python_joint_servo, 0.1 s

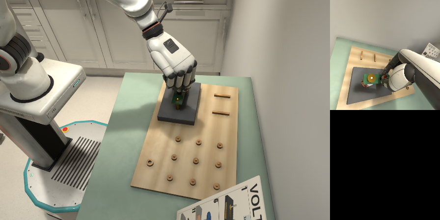R joints -15 12 109 -51 41 57, 660 94 114, 1 -1 -100, 92 -39 1, 0, tips 15 51 176, 24 81 178, 9 64 89, -15 61 80, -31 59 72. Torso joints 501. Camera 829 -446 670, -25 59 -77, 94 33 -5
arm.servo_j([-0.266, 0.203, 1.904, -0.897, 0.711, 0.987])
arm.gripper.move(0.000)
arm.move_thumb(0.015, 0.051, 0.176)
arm.move_index(0.024, 0.081, 0.178)
arm.move_middle(0.009, 0.064, 0.089)
arm.move_ring(-0.015, 0.061, 0.080)
arm.move_little(-0.031, 0.059, 0.072)
torso.move(0.501)

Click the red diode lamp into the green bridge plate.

arm.servo_j([-0.266, 0.212, 1.910, -0.907, 0.699, 1.007])
arm.move_thumb(0.021, 0.080, 0.165)
arm.move_index(0.028, 0.052, 0.165)
arm.move_ring(-0.015, 0.061, 0.081)
arm.move_little(-0.030, 0.059, 0.073)
